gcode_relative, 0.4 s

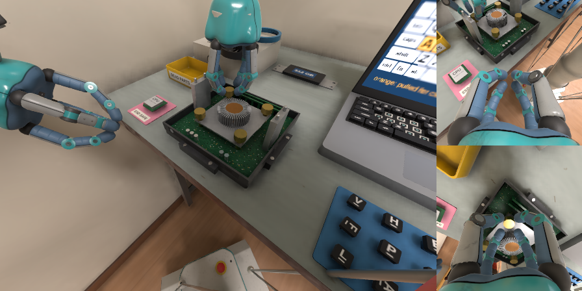R 405 -152 907, 0 0 -100, -92 -40 0, 27, tips 0 -20 123, 20 0 123, 0 20 123, -20 0 123. L 367 58 906, -23 -79 -57, -80 -19 58, 14, tips 0 14 123, 13 0 123, 0 -14 123, -14 0 123. Base. Head -21 50. Camera 148 -28 1065, 60 -23 -77, -36 -93 0

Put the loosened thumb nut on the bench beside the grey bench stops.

T1 G91 G1 X-0.2 Y-0.3 Z-9.1 A0.0 B0.0 C0.0 S27.4
T2 G91 G1 X0.0 Y0.0 Z0.0 A0.0 B0.0 C0.0 S14.1
